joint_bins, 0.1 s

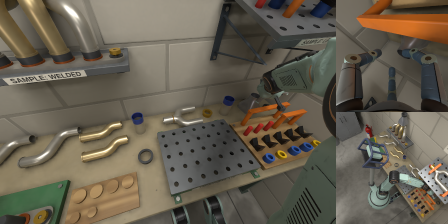R joints 39 2 108 -33 15 -56, 461 -402 902, 43 -63 -64, 69 69 -22, 53, tips 0 -35 146, 30 17 146, -30 17 146. Torso joints 9. Base. Head -14 45. Camera 103 190 1259, 69 -18 -70, -25 -97 0

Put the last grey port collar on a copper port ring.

133 138 117 137 130 106 96 128 128 128 128 128 128 128 128 128 128 128 128 128 128 128
